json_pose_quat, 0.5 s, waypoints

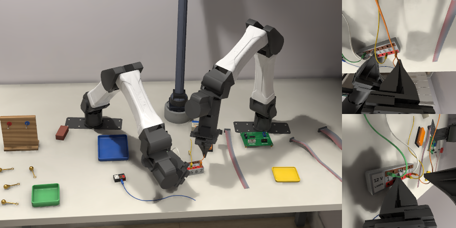R 328 -11 31, -44 61 -66, -36 55 75, 0. L 312 73 69, 31 -9 -95, 27 96 0, 0. Camera 1728 -114 1160, -83 4 -55, 2 100 5
{"right": {"position": [0.328, -0.011, 0.031], "rotation": [0.132, 0.268, -0.870, -0.393], "gripper": 0.000}, "left": {"position": [0.312, 0.073, 0.069], "rotation": [0.159, 0.134, 0.978, -0.023], "gripper": 0.000}}

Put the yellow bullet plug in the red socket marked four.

{"right": {"rotation": [0.132, 0.267, -0.870, -0.392]}, "left": {"position": [0.308, 0.076, 0.068], "rotation": [0.157, 0.125, 0.979, -0.023]}}
